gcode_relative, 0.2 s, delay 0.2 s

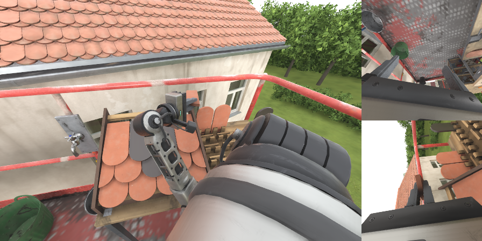R 295 -420 370, -5 -99 -13, -14 13 -98, 10. L 365 425 402, 29 25 -93, -36 92 14, 110. Base. Head -53 37. Camera 92 -70 591, 48 -64 -61, -80 -60 0

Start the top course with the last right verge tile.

T1 G91 G1 X7.4 Y-16.2 Z-36.6 A-2.2 B-2.8 C5.8 S0.0
